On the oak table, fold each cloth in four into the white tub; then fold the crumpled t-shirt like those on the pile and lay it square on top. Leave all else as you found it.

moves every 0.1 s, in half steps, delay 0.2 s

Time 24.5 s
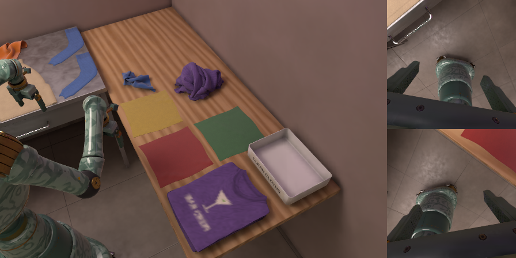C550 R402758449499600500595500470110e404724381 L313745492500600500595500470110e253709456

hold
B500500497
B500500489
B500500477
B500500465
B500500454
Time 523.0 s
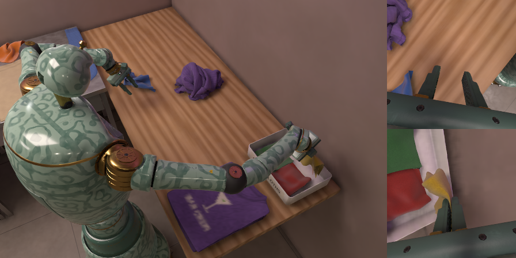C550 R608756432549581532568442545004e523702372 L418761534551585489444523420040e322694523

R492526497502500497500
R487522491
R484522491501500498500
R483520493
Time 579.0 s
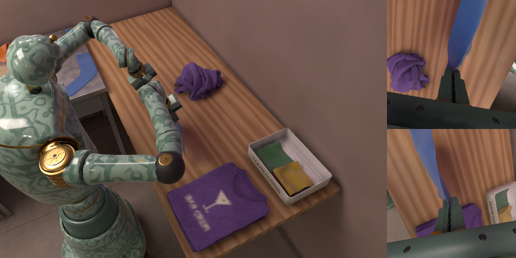C550 R474731455527592530585463537002e478682369 L450734501537592510419538454002e384683551

R482526487 L482522490
R486520492 L487518494
R489518495 L489518495
R491520496 L489520495
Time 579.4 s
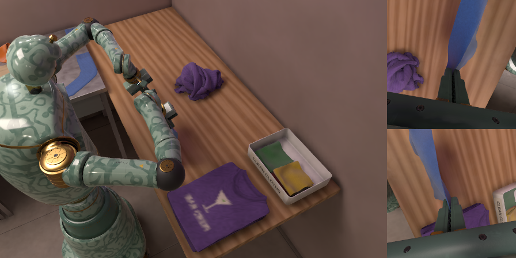C550 R470737452526591531585463537002e478686366 L446739498537592510419537454002e383685551

R491520496 L489520495
R492520497 L492518497
R500518500 L500518500
R509518504 L511518505
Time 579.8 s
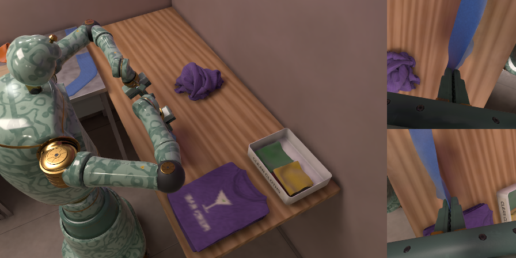C550 R468741451526591531585463537002e477689366 L444743497537592510419537454002e383687551

R517518507 L516518509
R517518507 L516518509
R514516508 L514518508
R514518508 L516518509
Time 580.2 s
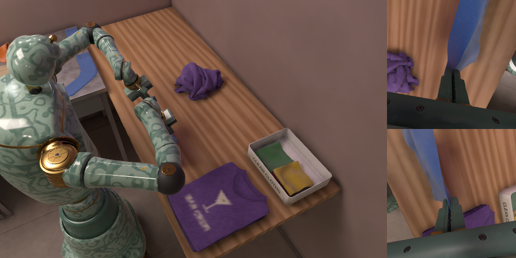C550 R469745452526591531586463537002e477692366 L445747498537593510419537454002e383690551

R522520510 L520520509
R525524513 L525522510
R527524514 L527524514
R527524514 L527526514
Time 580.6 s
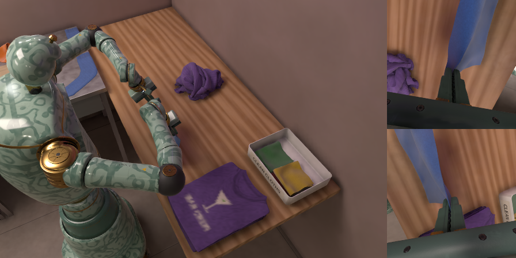C550 R473749454526591531585463537002e477695367 L449752500537593510419537454002e384694550

R527524514 L529524515
R527524514 L527522514
R526524511 L525522513
R524524512 L520522509
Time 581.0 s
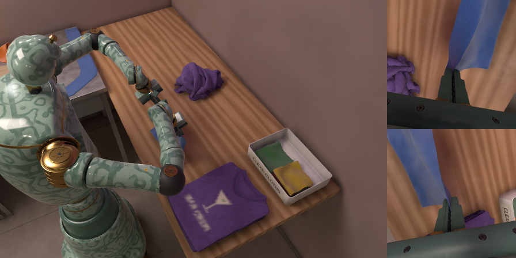C550 R479755457526591531586463537002e477698369 L455757503536593510419537454002e385697549

R522524510 L518522510
R519524511 L518522510
R522524510 L518524510
R522524510 L519522511
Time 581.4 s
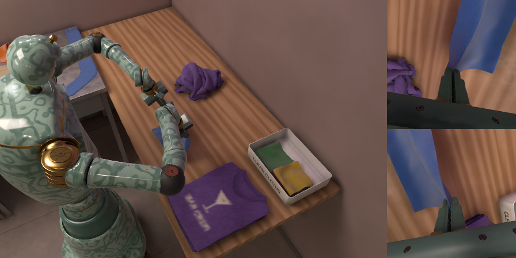C550 R484760460526591531586464537002e477702371 L460762505537593510419537454002e386701548

R522524510 L519520511
R522524510 L519522508
R522524510 L519522508
R520524509 L519522508
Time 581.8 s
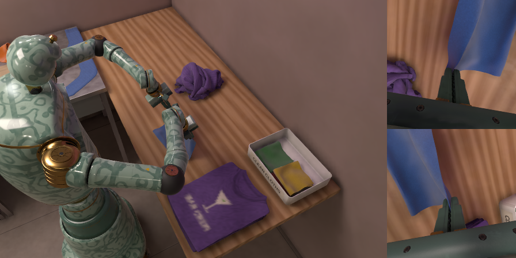C550 R489766462526591531586463537002e476705373 L464767508536593510419537454002e388704546

R520522509 L519522511
R520522509 L519522511
R519522511 L519520511
R518522510 L518522510
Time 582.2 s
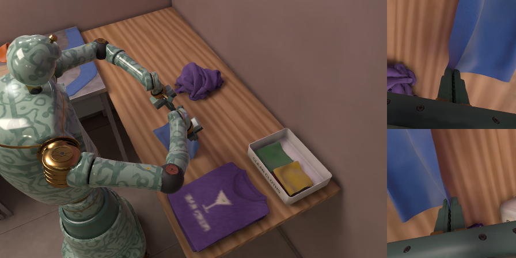C550 R493771465526591531586463537002e475708376 L468773510536593510419537454002e389707544

R519522508 L518522510
R519522508 L519522508
R519522511 L520522509
R519520508 L518520510
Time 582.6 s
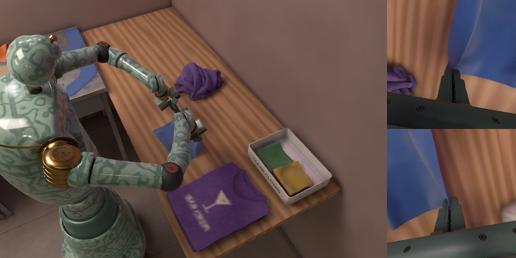C550 R497776467526591531586463537002e474710379 L472777512536593510419537454002e391709542

R511512505 L510512507
L503502502
hold
hold
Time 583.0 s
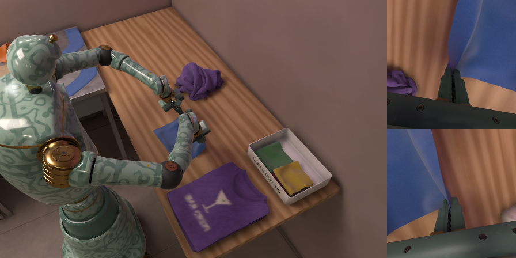C550 R501781469526591532585463537002e473713382 L476782514536593510419537454002e393712539

hold
R487482494 L489484495
R475464487 L476466488
R470454484 L471458485
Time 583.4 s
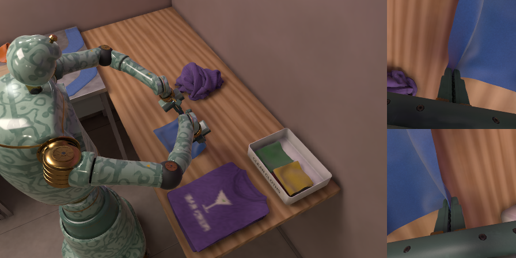C550 R501780469526591532585463537002e473713382 L476781514536593510419537454002e393712539

R470456484 L471460485500500500500
R469458485 L473462486
R469458485 L473460486
R469456485 L473460486
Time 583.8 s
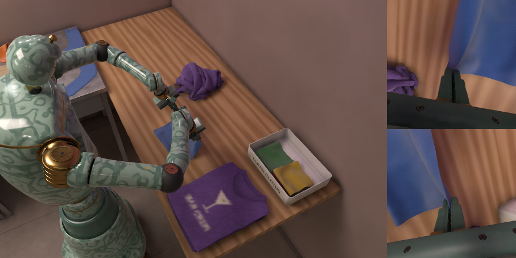C550 R495771465526591532585463536002e475709377 L470773511537592510419538454002e390708543

R470456484 L473460486
R467460484 L469464485e491472513
R465462483 L467464484
R465464483 L464464482
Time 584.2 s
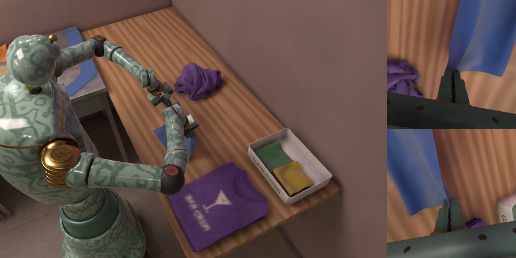C550 R489763462526591532585463537002e476704373 L465766508537592510419538454002e388704546

R465464483 L465464480
R465464483 L467464481
R465464483 L465466483
R465464483 L465466483
